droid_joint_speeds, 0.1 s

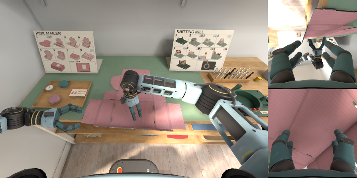R joints 69 14 -84 94 -111 92 47, 415 18 848, 1 0 -100, -85 -52 -1, 112, tips 19 -66 131, 19 65 131, -19 65 131, -19 -66 131. L joints 49 99 -88 113 -15 54 -36, 333 273 893, 18 -89 -41, 98 15 9, 60, tips 19 38 131, 19 -38 131, -19 -38 131, -19 38 131. Torso joints 676. Base. Head 0 51. Camera 128 2 1370, 63 0 -78, 0 -100 0

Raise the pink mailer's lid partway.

[-0.13, -0.23, -0.01, -0.04, -0.27, 0.03, 1.25, 0.00, 0.000, 0.000, 0.000, 0.000, 0.000, 0.000, 0.000, 0.000, 0.000, 0.000, 0.000, 0.000, 0.26, -0.85, 0.41, -0.88, -0.55, 0.33, -0.60, 0.46, 0.000, 0.000, 0.000, 0.000, 0.000, 0.000, 0.000, 0.000, 0.000, 0.000, 0.000, 0.000, 0.000, 0.000, 0.000, 0.00, 0.00, 0.00]
